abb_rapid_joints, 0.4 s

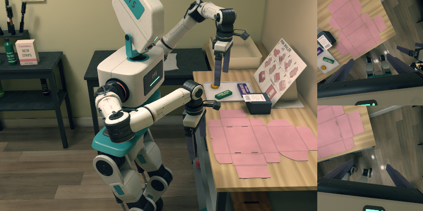R joints 108 52 -92 114 -77 89 -118, 423 -196 190, 8 9 -99, 0 -100 -9, 128. L joints 140 14 -112 74 -42 98 -126, 435 69 375, 0 0 -100, 0 -100 0, 128. Torso joints 343. Base. Camera 734 -1231 1031, -36 77 -52, 91 41 -3
T_ROB_R: MoveAbsJ [107.9,52.2,-92.4,114.0,-77.1,89.5,-117.5], vmax, fine, tool0;
T_ROB_R: g_MoveTo 128.0;
T_ROB_L: MoveAbsJ [140.2,14.3,-111.7,74.4,-42.2,98.0,-125.9], vmax, fine, tool0;
T_ROB_L: g_MoveTo 128.0;
Set_torso [342.8];
Set_base [0.0,0.0,0.0];

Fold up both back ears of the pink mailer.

T_ROB_R: MoveAbsJ [107.9,52.5,-92.4,114.2,-77.1,89.4,-117.6], vmax, fine, tool0;
T_ROB_L: MoveAbsJ [140.1,13.9,-111.7,74.1,-42.2,98.1,-125.9], vmax, fine, tool0;
Set_base [0.0,0.0,6.5];
